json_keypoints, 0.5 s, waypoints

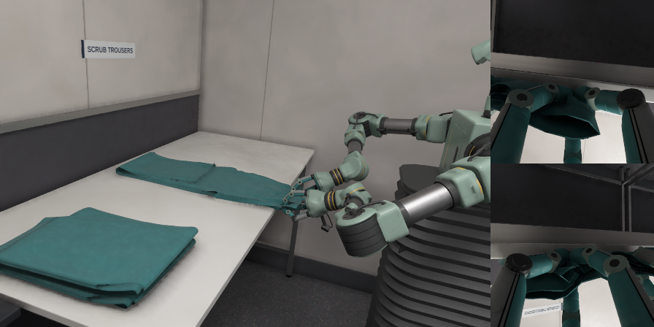R 558 -47 804, 81 30 -50, -6 90 43, 4, tips 0 -13 145, 8 1 145, -9 3 146. L 561 66 803, 89 -18 -41, -9 83 -55, 5, tips 0 13 142, 9 -3 140, -8 -4 141. Base. Camera 361 1161 1299, 29 -91 -31, -94 -33 8
{"right": {"points": [460.4, -82.1, 863.8, 558.7, -57.3, 798.4, 557.3, -35.7, 808.8], "thumb": [0.0, -12.5, 144.9], "index": [7.7, 1.2, 144.9], "middle": [-9.2, 3.0, 146.0]}, "left": {"points": [453.2, 87.3, 851.7, 559.6, 76.0, 795.9, 561.7, 55.6, 809.4], "thumb": [0.0, 12.5, 141.5], "index": [8.7, -2.8, 140.0], "middle": [-8.4, -3.7, 140.6]}, "base": [0.0, 0.0, 0.000]}

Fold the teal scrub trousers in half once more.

{"right": {"points": [460.5, -82.1, 863.9, 559.8, -73.1, 791.0, 556.2, -20.0, 816.5], "thumb": [0.0, 15.7, 125.1], "index": [-29.2, -16.8, 109.2], "middle": [29.8, -17.0, 108.7]}, "left": {"points": [452.9, 86.3, 858.0, 556.5, 78.3, 794.8, 558.0, 43.9, 814.0], "thumb": [0.0, -9.7, 128.0], "index": [-19.3, 11.2, 117.6], "middle": [19.6, 11.1, 117.1]}}
